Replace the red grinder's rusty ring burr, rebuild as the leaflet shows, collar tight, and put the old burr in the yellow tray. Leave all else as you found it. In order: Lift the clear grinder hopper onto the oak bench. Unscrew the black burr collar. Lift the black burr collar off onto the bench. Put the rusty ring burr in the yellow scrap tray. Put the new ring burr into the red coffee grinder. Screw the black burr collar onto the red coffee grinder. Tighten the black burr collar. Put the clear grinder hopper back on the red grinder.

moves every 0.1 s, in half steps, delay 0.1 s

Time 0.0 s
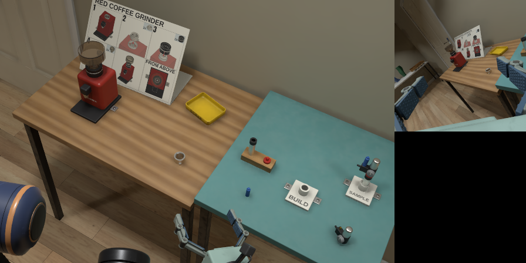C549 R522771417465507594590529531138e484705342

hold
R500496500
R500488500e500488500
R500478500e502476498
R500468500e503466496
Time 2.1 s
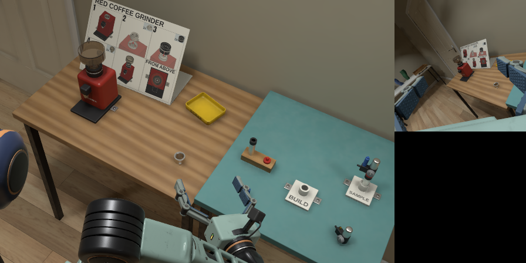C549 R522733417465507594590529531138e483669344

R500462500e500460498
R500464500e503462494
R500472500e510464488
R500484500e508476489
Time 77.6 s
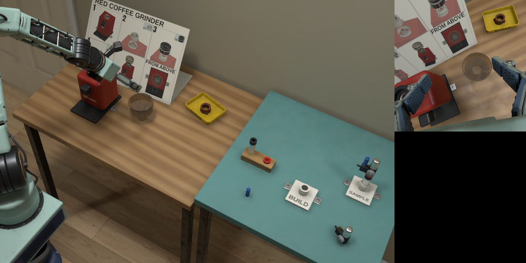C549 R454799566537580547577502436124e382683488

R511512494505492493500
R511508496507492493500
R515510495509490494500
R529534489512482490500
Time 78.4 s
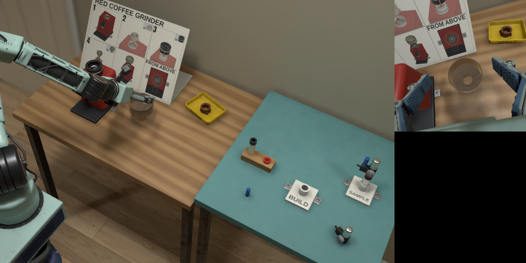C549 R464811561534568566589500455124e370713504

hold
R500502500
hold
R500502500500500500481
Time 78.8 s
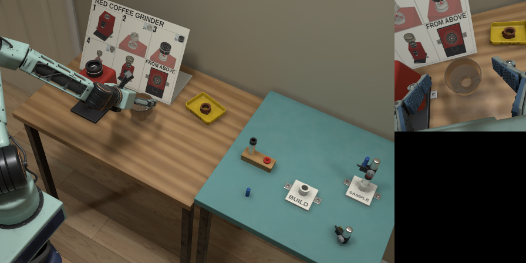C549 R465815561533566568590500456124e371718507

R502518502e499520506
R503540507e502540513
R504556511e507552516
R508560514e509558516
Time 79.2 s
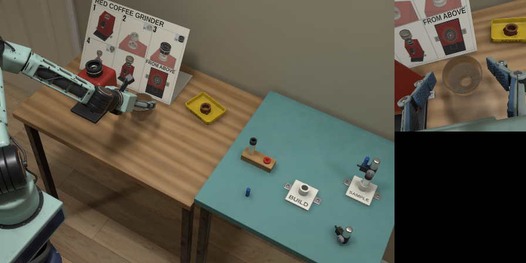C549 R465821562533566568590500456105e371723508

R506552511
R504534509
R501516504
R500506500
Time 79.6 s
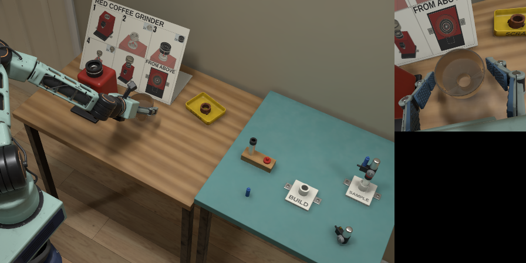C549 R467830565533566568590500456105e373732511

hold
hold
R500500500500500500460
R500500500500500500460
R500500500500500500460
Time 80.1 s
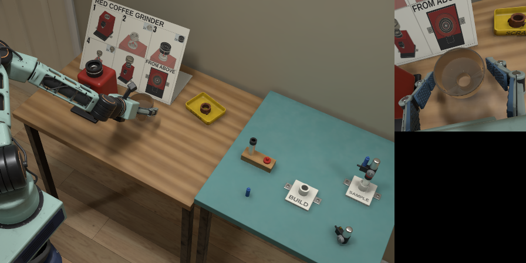C549 R467830565533566568590500456104e373733511

R500500500500500500460
R500500500500500500490
R500500502500500500490
R500500502500500500490
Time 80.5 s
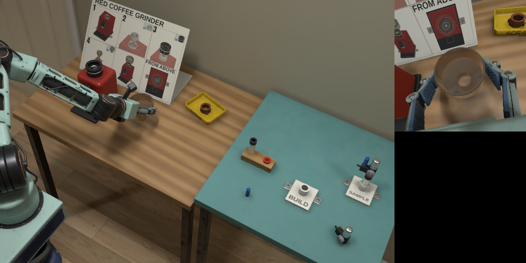C549 R467830565533566568590500456090e373733511

hold
hold
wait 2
R500480500
R500458500
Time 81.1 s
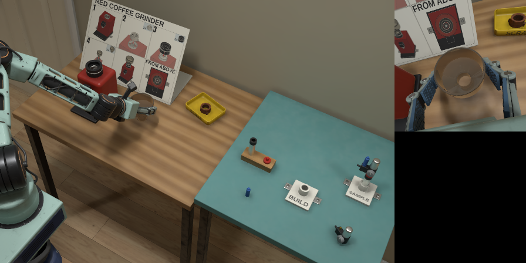C549 R467830565533566568590500456090e373733511

R493426503498496500500e495436485
R487404506500492500500e492418476
R473394511500490500500e490408468
R462398515500488500500e485408461
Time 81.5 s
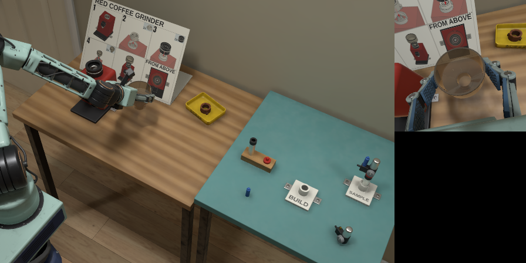C549 R464813566531566569592500460090e372720507

R451402521500486500500e480412454
R442410526500484502500e479422449
R433416530500484500500
R427424533500484500500
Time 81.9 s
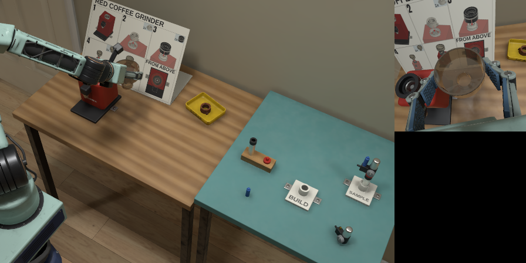C549 R453792570523566572595500470090e368701498

R418430535500484500500
R413438539500486500500e475454448
R411456540502490500500e469474458
R411476540502490500500e471486468
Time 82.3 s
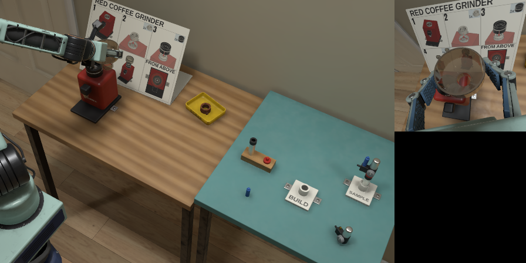C549 R435778578515566574598499480090e363688485

R438504527e478506490
R476528510e486522512
R495528503500498502500e493522517
R500516500e498512510
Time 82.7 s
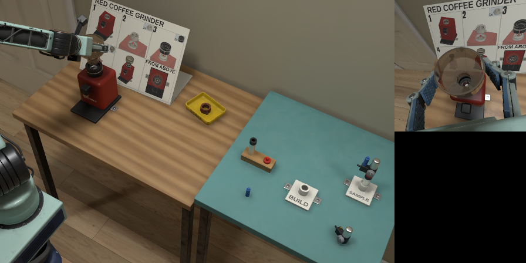C549 R424780583512566574599500484090e357689482

Re501504504
hold
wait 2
R500504500
R500506500
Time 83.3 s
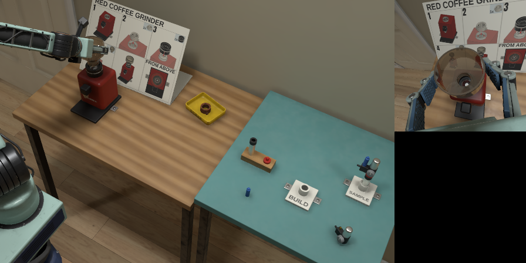C549 R424781583512566574599500484090e357690484

R500512500
R502516498
R502512500
R500504500
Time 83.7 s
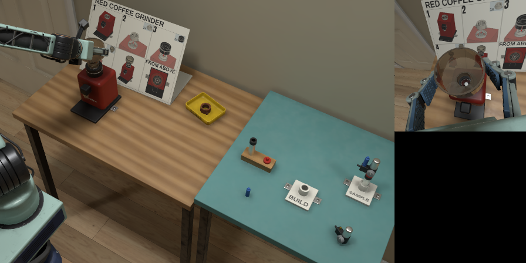C549 R424783583512566574599500484090e357692485

hold
hold
R500504500
R500510500
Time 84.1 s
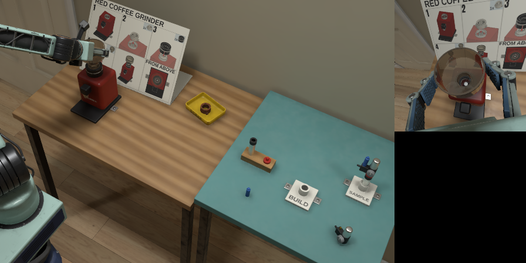C549 R424784583512566574599500484090e357692485

R500512500
R498510500
R498506498
hold
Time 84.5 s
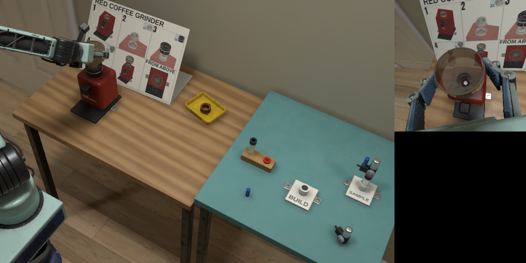C549 R424786583512566574599500484090e356694486

R500500500
hold
hold
R500502500
R500504500
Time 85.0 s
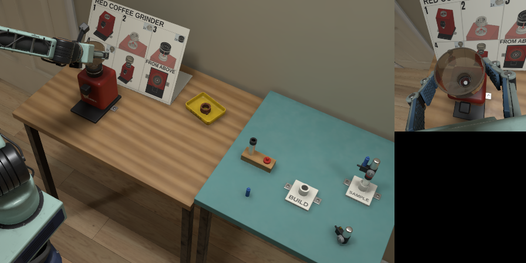C549 R424786583512566574599500484090e356694486

hold
hold
R500506500500500500540
R500506500500500500540
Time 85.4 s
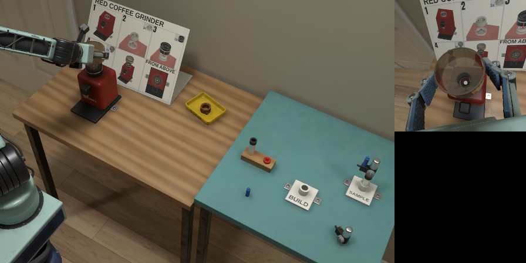C549 R424787583512566574599500484090e356694486

R500504500498500500540
R502500500500500500540
R500498500500500500529
R500500500
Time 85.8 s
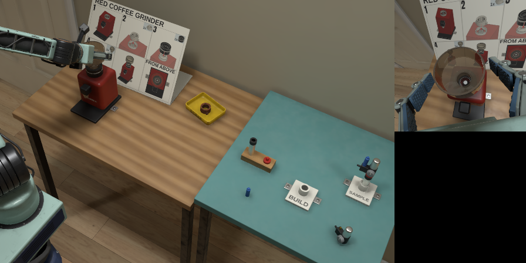C549 R424787583512566574599500484122e356695487

hold
hold
R499494496
R497482485
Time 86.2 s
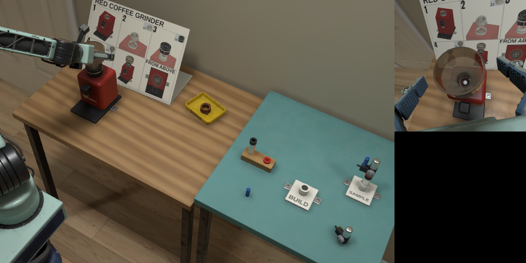C549 R424787583512566574599500484138e356695487

R496464469
R492446454e498448447
R492436446e499438433
R490434443
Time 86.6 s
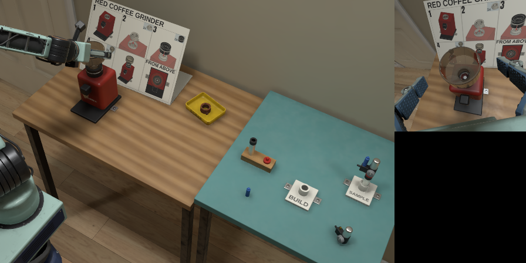C549 R423778575512566574599500484138e356687479

R492446454
R496464467
R499480484
R499494494
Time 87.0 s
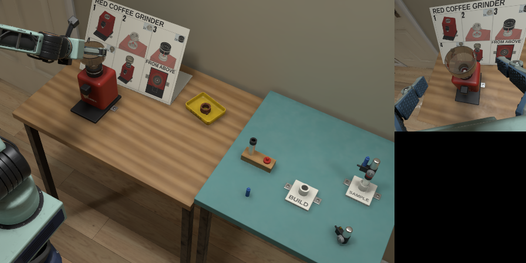C549 R421768566512566574599500484138e358675465

hold
hold
hold
hold
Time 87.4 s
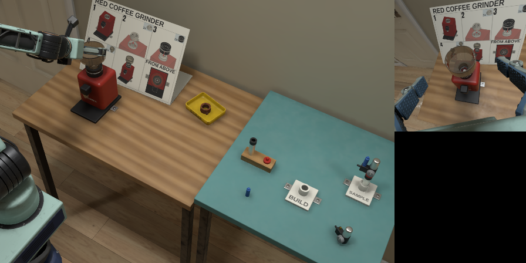C549 R421767565512566574599500484138e358674464

hold
hold
hold
hold
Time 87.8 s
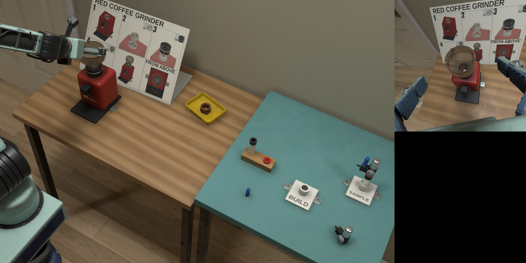C549 R421767565512566574599500484138e358674464

hold
hold
hold
hold
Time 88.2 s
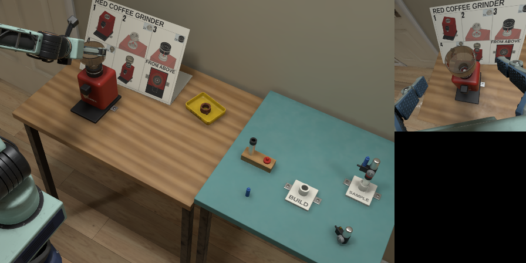C549 R421767565512566574599500484138e358674464

done
